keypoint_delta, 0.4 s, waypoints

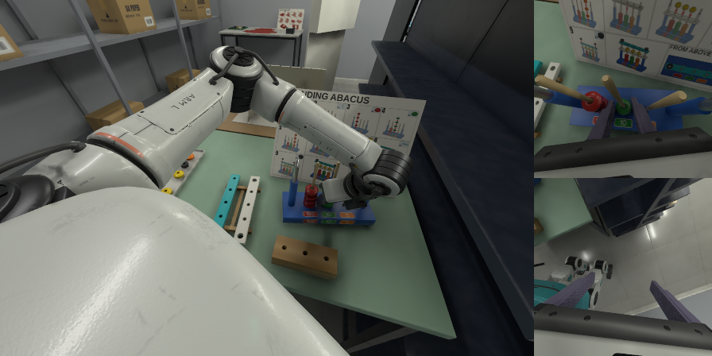R 366 205 -200, 0 100 0, 70 0 -72, 128. L 176 442 366, -9 86 49, 99 0 17, 38. Base. Head 46 44. Camera 492, 0 69 72, 100 0 0

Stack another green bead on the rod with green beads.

R500500500 L488338507501499500501500500 B500500500
